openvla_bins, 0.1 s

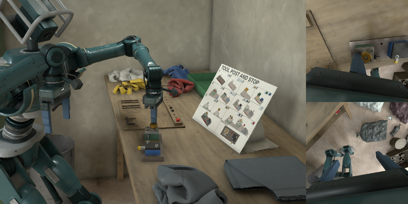R -292 61 1234, 0 95 32, -25 31 -92, 110. L 4 81 1698, 0 94 33, -30 32 -90, 0. Base. Camera 1519, 0 -95 -32

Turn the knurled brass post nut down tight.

128 128 128 128 128 128 255 129 127 130 128 128 128 1 128 128 128
